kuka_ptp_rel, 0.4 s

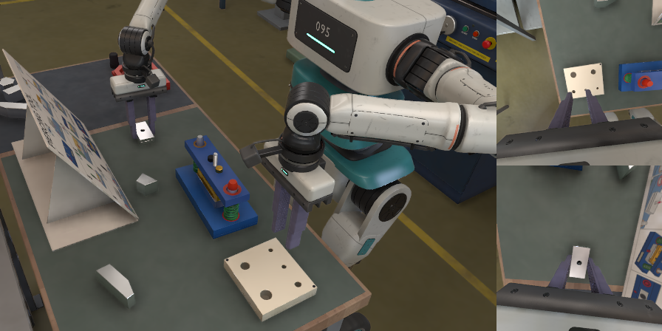R joints 101 46 -118 95 -83 70 -39, 486 -260 867, 0 0 -100, 100 -7 0, 38. L joints 122 60 -116 104 -75 88 41, 440 320 1008, 0 0 -100, 0 -100 0, 33. Torso joints 364. Base. Camera 830 757 1634, -43 -64 -64, -85 52 7

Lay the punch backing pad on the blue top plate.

R: PTP_REL {A1 3.43, A2 0.30, A3 1.90, A4 1.45, A5 2.20, A6 4.07, A7 0.71}
R: GRIP(28.4)
L: PTP_REL {A1 0.03, A2 0.11, A3 -0.01, A4 0.08, A5 -0.03, A6 -0.01, A7 -0.02}
